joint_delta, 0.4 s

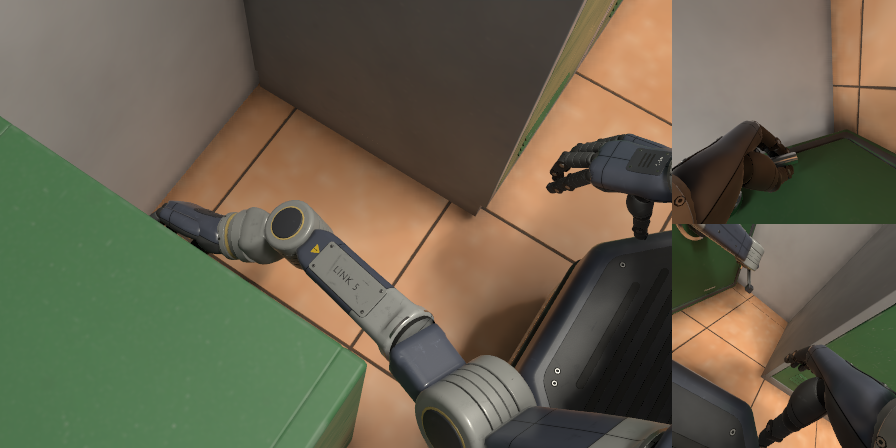R joints -6 -34 -26 140 -29 -73 23, 272 -117 298, 0 0 -100, 100 0 0, 96, tips 15 -12 123, 21 106 124, 4 106 125, -13 107 122, -28 104 102. L joints -4 44 -26 26 -57 -37 25, 720 230 185, 34 77 -55, -92 40 0, 0, tips 15 -41 124, 22 -55 127, 5 -53 125, -12 -46 118, -30 -65 112. Torso joints 14. Camera 332 373 1187, 20 -30 -93, -83 -56 0

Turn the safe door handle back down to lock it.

R499500497500498500501500 L486483514555528457456596t500559498i499450498m500447501r499439504l503462491
